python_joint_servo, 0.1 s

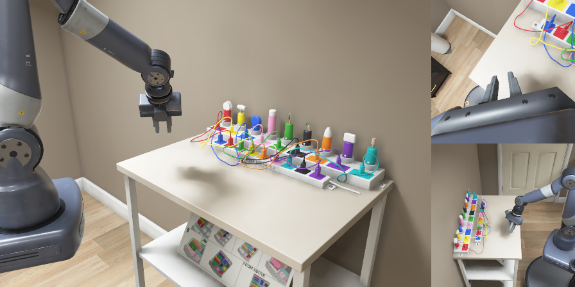R joints -11 18 108 39 47 89, 417 176 129, 12 49 -87, 97 -23 1, 23. Torso joints 435. Base. Camera 244 -826 481, 29 88 -37, 95 -32 0
arm.servo_j([-0.198, 0.314, 1.893, 0.674, 0.816, 1.552])
arm.gripper.move(0.023)
torso.move(0.435)
base.move(0.000, 0.000, 0.000)

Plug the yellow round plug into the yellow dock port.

finish()
